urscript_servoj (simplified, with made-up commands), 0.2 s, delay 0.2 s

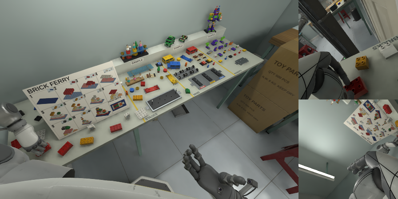R joints -43 20 -23 127 -39 63 -129, 228 -133 334, 12 28 95, 43 85 -31, 104, tips 9 -10 133, 25 112 135, 7 113 135, -11 113 131. L joints 36 96 -108 84 -33 57 11, 221 588 26, 0 0 -100, 54 84 0, 5, tips 17 -35 122, 19 -66 123, 7 -47 75, -11 -44 66. Torso joints 811. Base. Camera 124 17 702, 60 11 -80, 19 -98 0
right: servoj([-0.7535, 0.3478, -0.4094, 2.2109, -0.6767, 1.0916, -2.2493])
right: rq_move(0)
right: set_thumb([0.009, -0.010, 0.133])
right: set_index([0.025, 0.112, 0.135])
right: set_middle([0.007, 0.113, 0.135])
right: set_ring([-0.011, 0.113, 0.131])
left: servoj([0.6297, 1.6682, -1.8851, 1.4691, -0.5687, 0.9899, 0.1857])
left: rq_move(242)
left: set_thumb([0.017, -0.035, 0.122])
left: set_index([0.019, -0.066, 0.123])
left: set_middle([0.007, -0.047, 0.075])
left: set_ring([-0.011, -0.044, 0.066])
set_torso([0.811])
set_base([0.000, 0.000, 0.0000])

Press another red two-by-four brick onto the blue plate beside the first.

right: servoj([-0.7529, 0.3476, -0.4099, 2.2111, -0.6775, 1.0905, -2.2488])
left: servoj([0.6472, 1.7394, -1.8481, 1.4373, -0.4314, 1.0731, 0.2846])
left: rq_move(255)
left: set_thumb([0.017, -0.040, 0.121])
left: set_index([0.020, -0.060, 0.122])
left: set_middle([0.007, -0.047, 0.070])
left: set_ring([-0.011, -0.045, 0.062])
set_base([0.000, 0.000, -0.0004])
